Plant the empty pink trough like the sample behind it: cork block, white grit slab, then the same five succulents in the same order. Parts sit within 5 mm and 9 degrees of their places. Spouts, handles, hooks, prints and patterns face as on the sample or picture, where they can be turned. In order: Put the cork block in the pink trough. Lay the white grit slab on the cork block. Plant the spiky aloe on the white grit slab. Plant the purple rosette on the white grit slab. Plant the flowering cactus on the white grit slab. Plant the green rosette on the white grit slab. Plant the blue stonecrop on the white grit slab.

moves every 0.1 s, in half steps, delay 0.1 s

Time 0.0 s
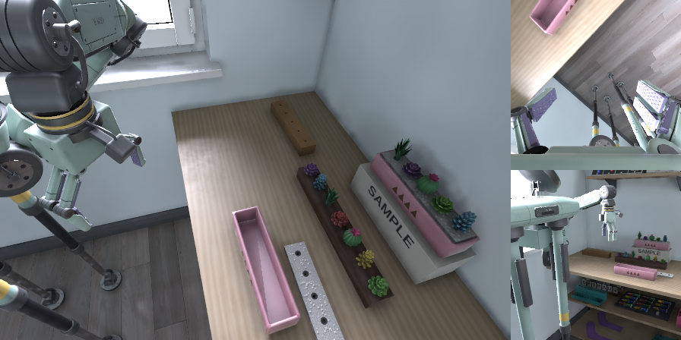C549 R446591318501600500458501409120e430561401

hold
B504498500
B514491500
B528482500
B540475500
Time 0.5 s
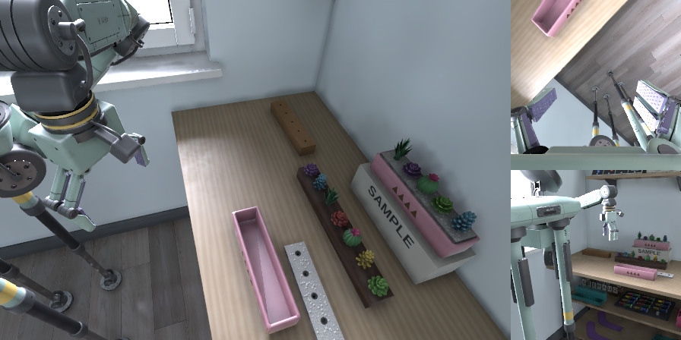C549 R452591317501600500458501409120e437561400

B546471500
B548471500
B545472500
B536477500
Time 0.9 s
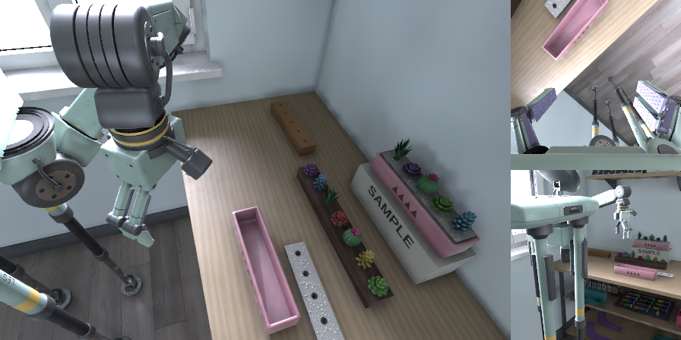C549 R475591311501600500458501409120e459561395

B525484500
B510494500
hold
hold
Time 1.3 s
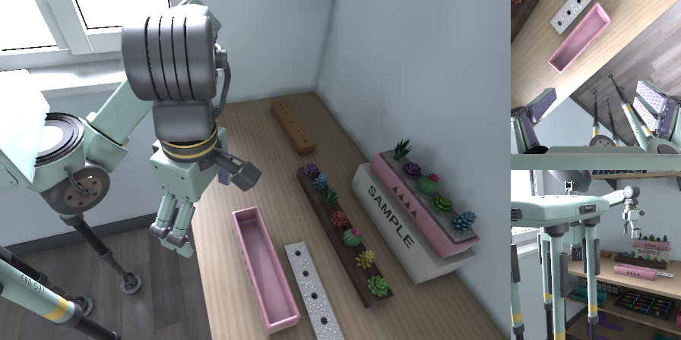C549 R483591309501600500458501409120e467561393

hold
hold
hold
hold
R509504515501502498460
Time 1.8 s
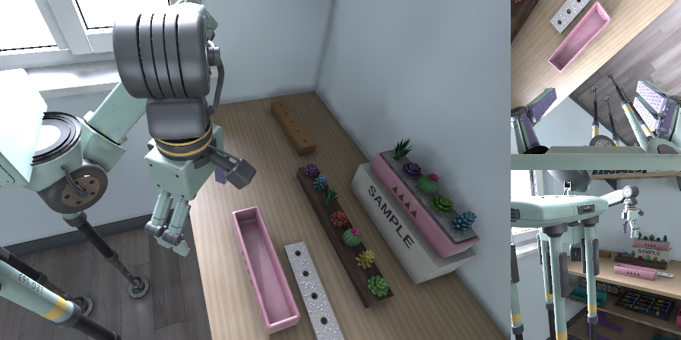C549 R482591309501600500458501409120e467561393

R520508530504504495460
R536514554506508490460
R550520572510510487460
R557522584511510485465e465528548
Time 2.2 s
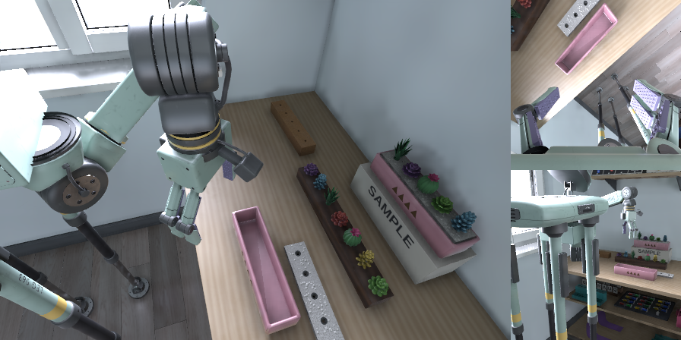C549 R488593318506600504454506411105e465566399

R559522589511512485500e450518549
R562522592511514483500e436510550
R562522592511514483500e437508543
R564524593512512481500
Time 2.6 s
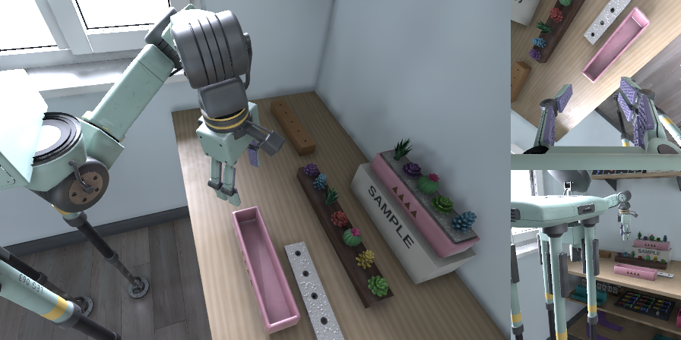C549 R501598337518598510448518417074e453569409

R562524592512512481500
R564524593512512481500e446516532
R562524592511514483500e440510530
R557524593511514485500e454526529
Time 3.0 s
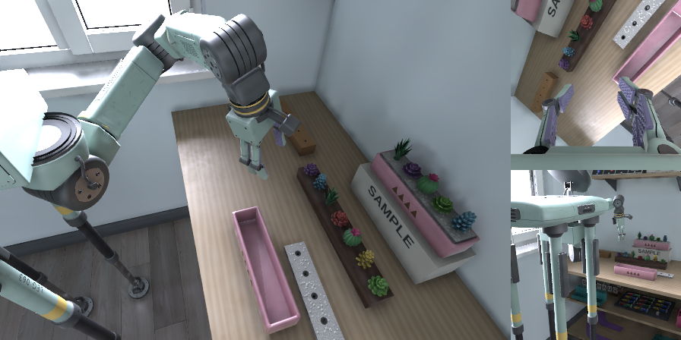C549 R514603357531594516444531424074e442574416

R557526593510514487500e464544529
R553528593508514490500
R549530598507514494500
R543534600505516498500
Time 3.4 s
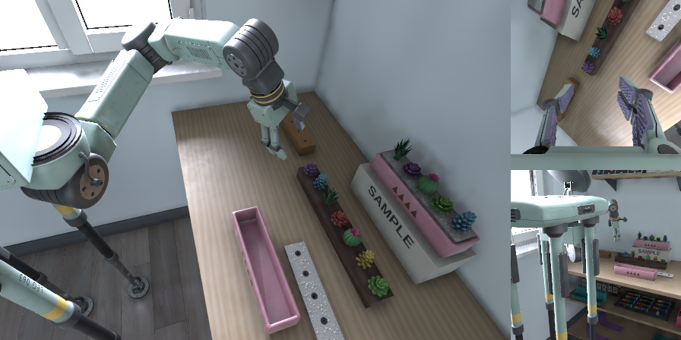C549 R526609376539590518438540432074e436584422

R539538600504516502500
R533540598502518505500
R527540598501518509500
R522542600499518513500
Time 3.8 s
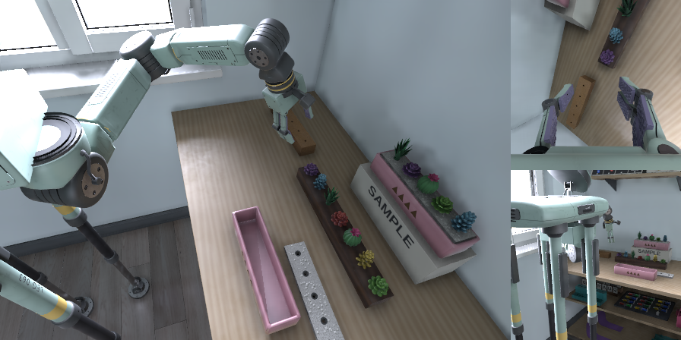C549 R533617398539591515429539441074e432592425

R517546602497518518500
R511548600495518522500
R507548600496518526500
R503548598496518526500
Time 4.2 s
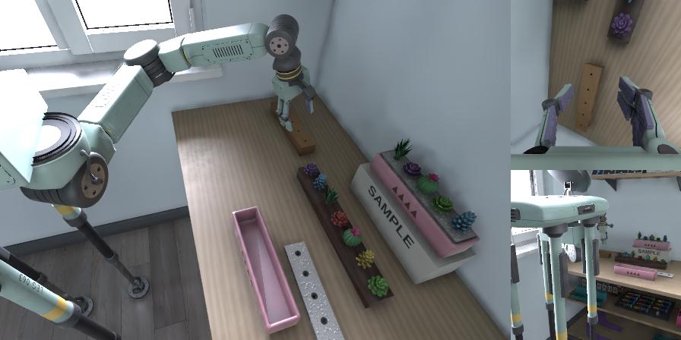C549 R536627419526596507417526451074e436595424

R503550598495518528500
R501552591496518526500
R503550583496516524500
R502542559499512517500
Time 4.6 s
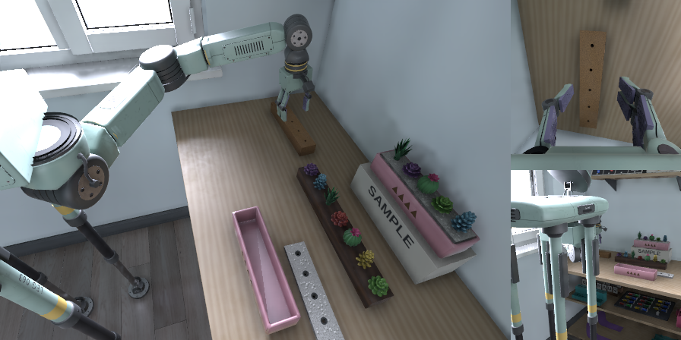C549 R537638440507600500408507462074e448597420

R502530533501506509500
R502516516500502504500
hold
hold
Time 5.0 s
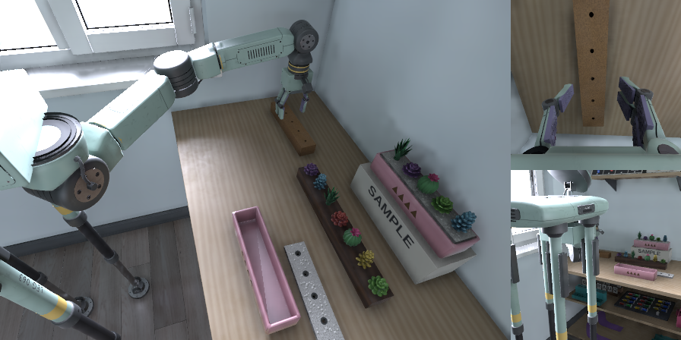C549 R537643447500600499406500466074e453598418

R501500498503500499500
hold
hold
R506506496
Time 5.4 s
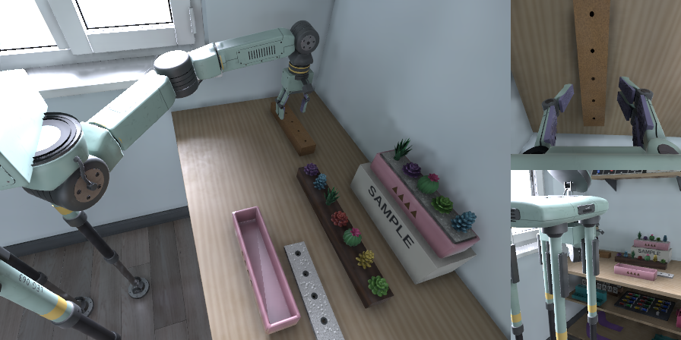C549 R537643447500600500406500466074e452598418

R512514492500498500500
R511526494
R505532498
R501532498
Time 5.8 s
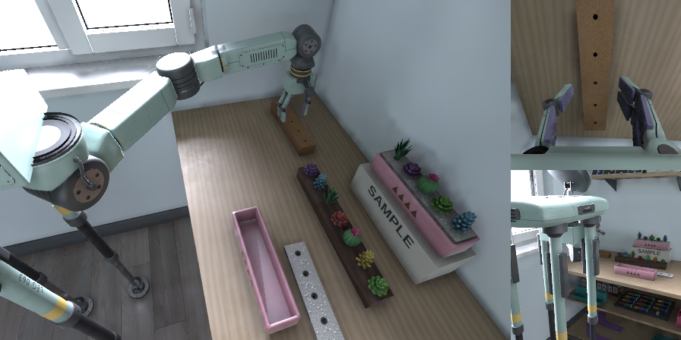C549 R539647445500600500406500465074e454600418

R500526500
R500516500
R500506500
hold
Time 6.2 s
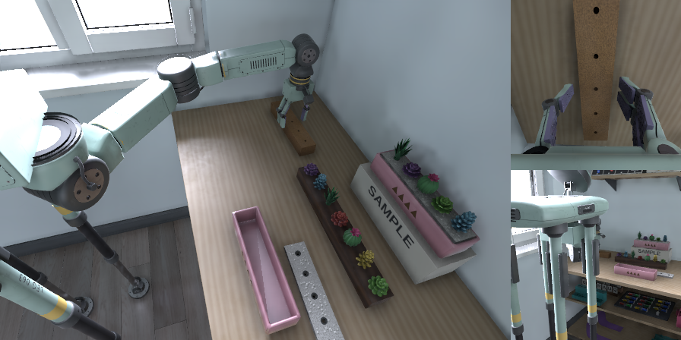C549 R539652445500600500406500465074e453602418

R500500500500500500472
hold
hold
hold
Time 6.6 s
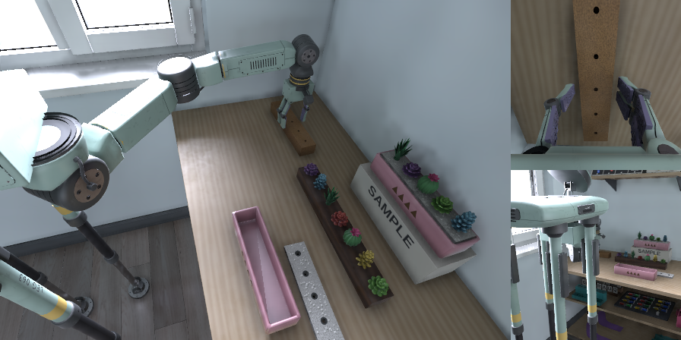C549 R539652445500600500406500465063e453602418

hold
hold
hold
hold
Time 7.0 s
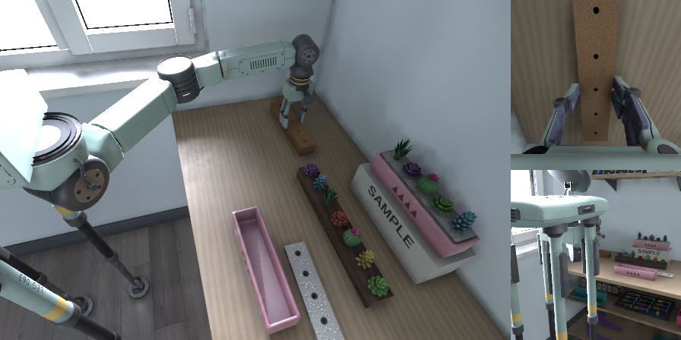C549 R539652445500600500406500465054e453602418

hold
R500500500500500500490
hold
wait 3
R500484500
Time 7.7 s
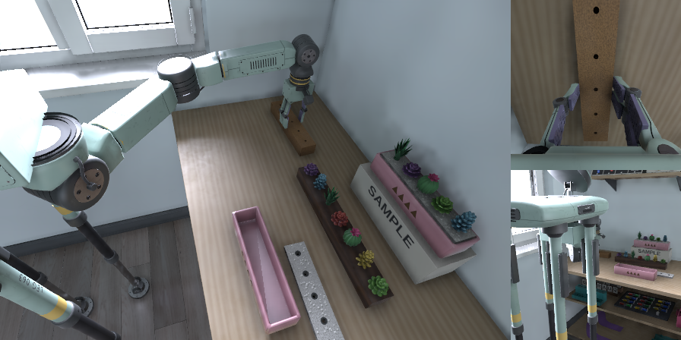C549 R539652445500600500406500465054e453602418

R500464500
R500438496
R497418490
R494406474
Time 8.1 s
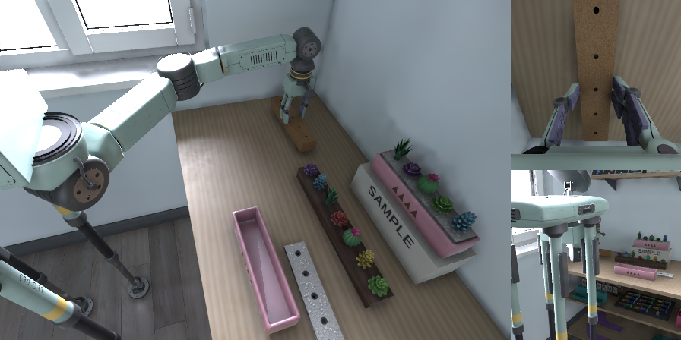C549 R539643445500600500406500465054e454596417

R491410453
R488428430e478454502
R484448413e468452504
R478472405497502501500e465458505
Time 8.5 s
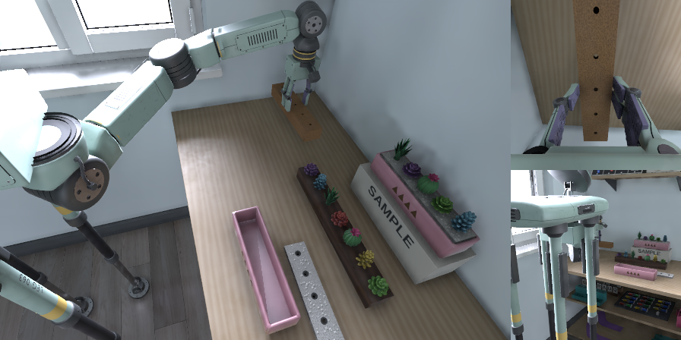C549 R537626433501600501406501465054e449586417

R480488397497502501500e470472505
R479498394
R479498392
R479496394
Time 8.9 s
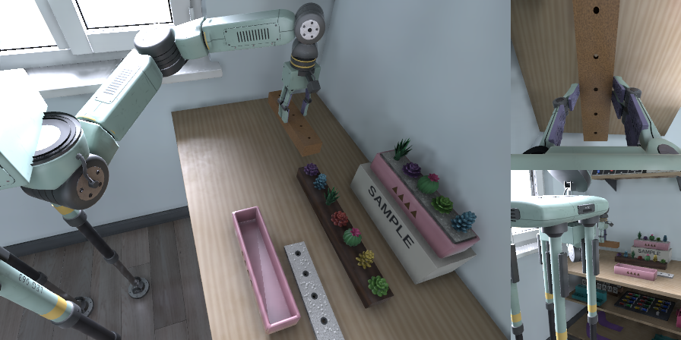C549 R532623411500600501406501466054e444581418

R480496397497502501500
R480498395
R480498395
R479498394
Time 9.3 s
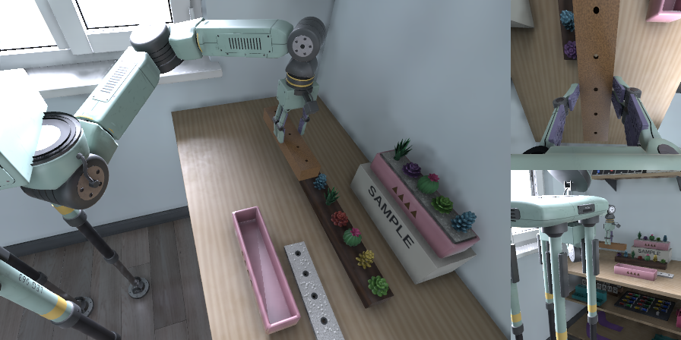C549 R528622389500600500406500467054e444579417

R479496394
R480496395500502500500
R479496392
R479498392e541500480
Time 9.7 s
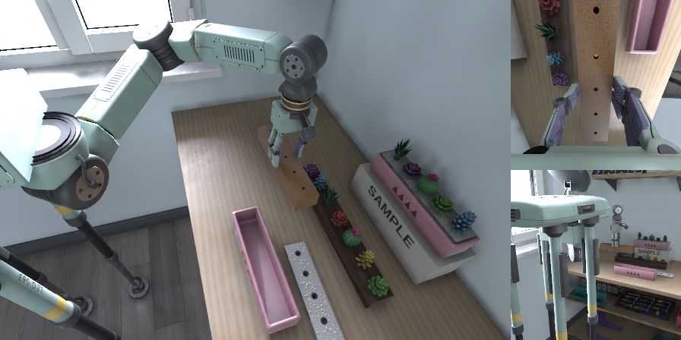C549 R523622367500600501405500468054e449575414

R480496397
R480498397497502501500
R480498395
R480506397
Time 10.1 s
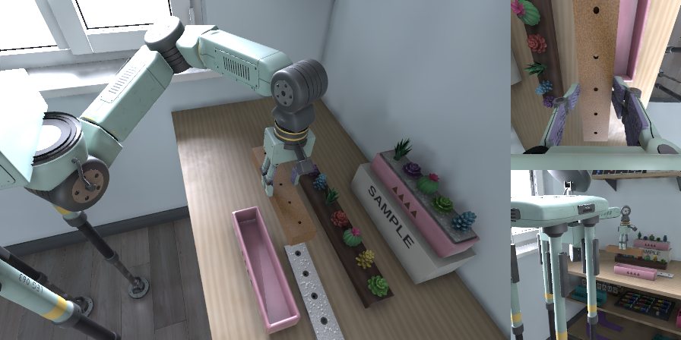C549 R519621344500600501405500468054e458574408

R481516399
R484536413
R486550434
R492548462
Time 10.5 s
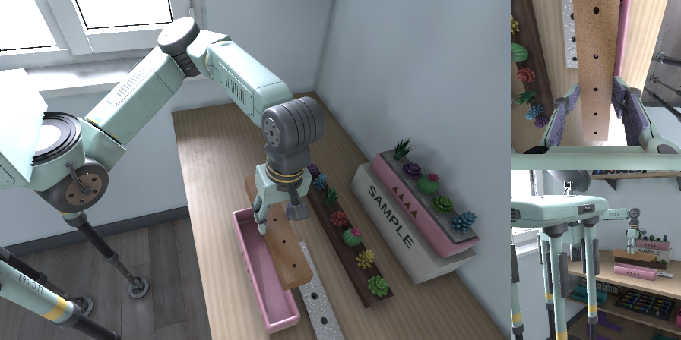C549 R515627324500600501405500469054e468573400

R498538484
R500522496
hold
hold
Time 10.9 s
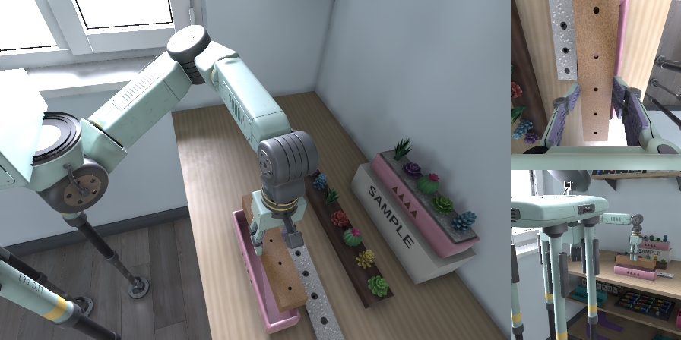C549 R514634320500600500405500469054e470575399

hold
hold
R495502496503502497500e504506500
R489504491504502495500e509514499
R484506487506500492500e512516496
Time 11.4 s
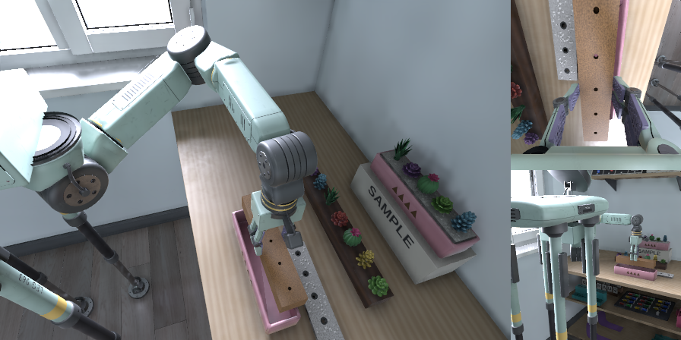C549 R513634320501600501405502469054e471576399

R480508485508500490500e512506492
R486512488507500492500
R490514492
R494510493
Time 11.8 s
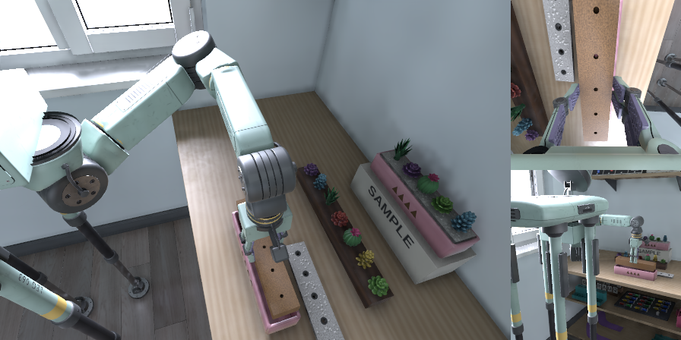C549 R510636317507600506405509469054e473577398

R496506494498500499500
R497506497496500500500
R500508500492500503500
R505508504492500510500
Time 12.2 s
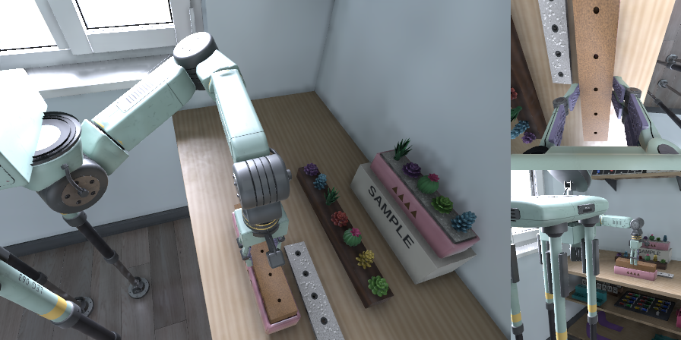C549 R509638316507600504405508469054e472579399

R507508505493500512500
R505512504496500509500
R503518503
R500522500
